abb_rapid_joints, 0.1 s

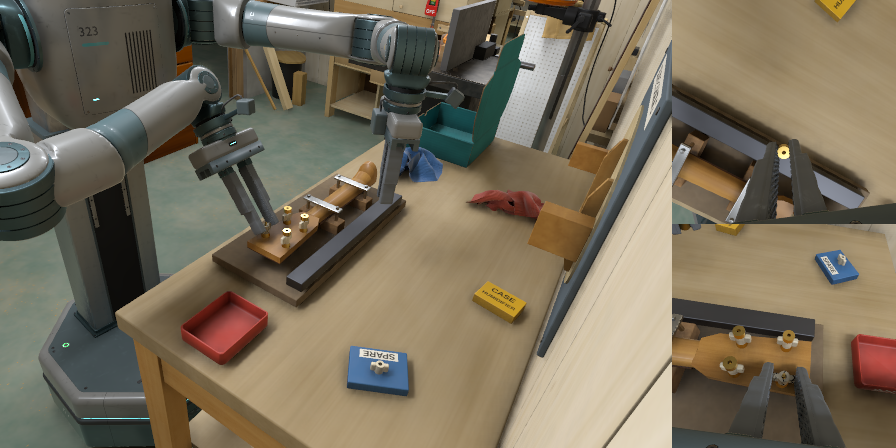R joints 79 18 -86 129 -136 103 95, 559 8 91, 61 8 -79, 14 -99 0, 26. L joints 92 29 -80 80 -91 100 97, 699 181 152, 0 0 -100, 71 -70 0, 13. Torso joints 680. Base. Camera 1084 -479 581, -50 67 -56, 76 65 10
T_ROB_R: MoveAbsJ [79.4,17.8,-85.8,128.6,-135.6,103.1,95.1], vmax, fine, tool0;
T_ROB_R: g_MoveTo 25.8;
T_ROB_L: MoveAbsJ [91.7,28.9,-80.3,80.2,-90.6,100.2,96.9], vmax, fine, tool0;
T_ROB_L: g_MoveTo 13.0;
Set_torso [680.0];
Set_base [0.0,0.0,0.0];

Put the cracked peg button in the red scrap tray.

T_ROB_R: MoveAbsJ [79.8,17.8,-85.8,128.6,-135.2,103.1,95.3], vmax, fine, tool0;
T_ROB_R: g_MoveTo 0.0;
T_ROB_L: MoveAbsJ [91.6,28.9,-80.3,80.2,-90.6,100.1,96.9], vmax, fine, tool0;
T_ROB_L: g_MoveTo 0.1;
Set_base [-0.1,-0.1,0.0];
